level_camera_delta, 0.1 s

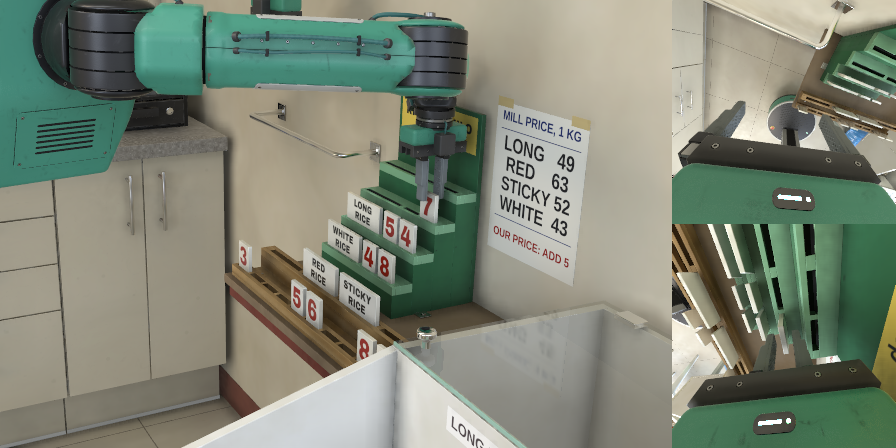R 178 465 1598, 0 100 -1, 88 0 48, 24. L -113 276 1884, 0 100 0, 62 0 -78, 110. Base. Camera 675, 1 31 95, 100 -2 0

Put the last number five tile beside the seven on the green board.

R486477493500500500500 L500500500500500500500 B500500500
